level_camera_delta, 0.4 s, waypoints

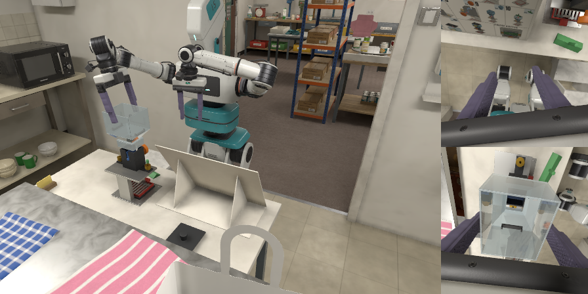R -369 445 1068, 22 97 -10, 44 -1 90, 109. L -122 492 1156, 0 100 0, -98 0 19, 66. Base. Camera 810, 0 48 88, 100 0 0

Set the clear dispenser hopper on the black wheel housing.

R494501498501500496490 L500500500 B500500500
